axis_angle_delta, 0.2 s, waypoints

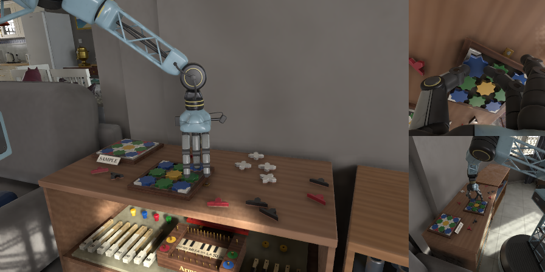R 591 -417 56, -1 0 -100, -100 -4 1, 27, tips 0 -26 176, 30 95 176, 0 24 179, -30 95 176. Base. Camera -278 -477 422, 95 4 -31, 3 -100 -4

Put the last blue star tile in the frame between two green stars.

position: 0.0 0.0 -0.5; rotation: -0.62 -0.78 -0.09 0.1; gripper: 1.2; thumb: 0.0 1.0 -0.3; index: 0.0 0.1 0.0; middle: 0.0 -1.7 -0.6; ring: 0.0 0.0 0.0
base: 0.0 0.0 0.0
